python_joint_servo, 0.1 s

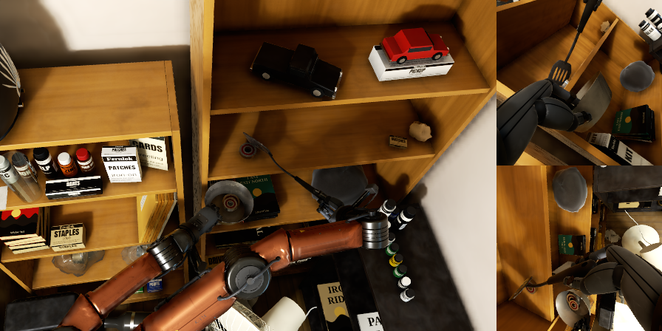R joints 106 47 -50 36 -86 -102 -125, -88 -780 1201, 96 -20 -17, -22 -26 -94, 1, tips 17 32 105, 20 63 109, 6 27 73, -9 36 47. L joints -60 105 66 40 74 -15 -150, 111 -614 1067, -2 -54 -84, 5 84 -54, 0, tips 12 -33 104, 18 -43 106, 2 -42 105, -10 -46 101. Torso joints 205. Camera -170 -172 2214, 23 -48 -85, -82 -57 10
right.servo_j([1.846, 0.824, -0.879, 0.633, -1.502, -1.776, -2.181])
right.gripper.move(0.001)
right.move_thumb(0.017, 0.032, 0.105)
right.move_index(0.020, 0.063, 0.109)
right.move_middle(0.006, 0.027, 0.073)
right.move_ring(-0.009, 0.036, 0.047)
left.servo_j([-1.055, 1.833, 1.154, 0.701, 1.291, -0.268, -2.625])
left.gripper.move(0.000)
left.move_thumb(0.012, -0.033, 0.104)
left.move_index(0.018, -0.043, 0.106)
left.move_middle(0.002, -0.042, 0.105)
left.move_ring(-0.010, -0.046, 0.101)
torso.move(0.205)

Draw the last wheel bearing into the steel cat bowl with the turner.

right.servo_j([1.844, 0.822, -0.879, 0.636, -1.504, -1.782, -2.187])
right.gripper.move(0.000)
right.move_thumb(0.017, 0.051, 0.097)
right.move_index(0.018, 0.043, 0.105)
right.move_middle(0.006, 0.026, 0.071)
right.move_ring(-0.009, 0.036, 0.048)
left.servo_j([-1.054, 1.832, 1.153, 0.703, 1.276, -0.262, -2.610])
left.move_thumb(0.015, -0.065, 0.086)
left.move_index(0.016, -0.022, 0.095)
left.move_middle(0.005, -0.032, 0.099)
left.move_ring(-0.010, -0.043, 0.100)
